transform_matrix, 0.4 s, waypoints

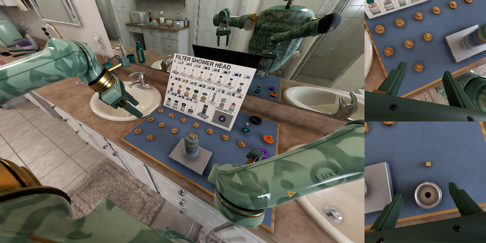R 354 -39 80, 48 -6 -88, -12 -99 0, 80. L 408 333 207, 35 -32 -88, -66 -75 1, 64. Base. Camera 157 34 493, 64 29 -71, 42 -91 0
right matrix: 0.872 -0.117 0.475 0.354 -0.103 -0.993 -0.055 -0.039 0.479 -0.001 -0.878 0.080; gripper: 0.080
left matrix: 0.665 -0.657 0.354 0.408 -0.576 -0.754 -0.316 0.333 0.475 0.006 -0.880 0.207; gripper: 0.064
base: 0.000 0.000 0.000

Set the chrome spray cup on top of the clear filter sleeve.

right matrix: 0.872 -0.116 0.475 0.354 -0.102 -0.993 -0.055 -0.039 0.478 0.000 -0.878 0.058; gripper: 0.078
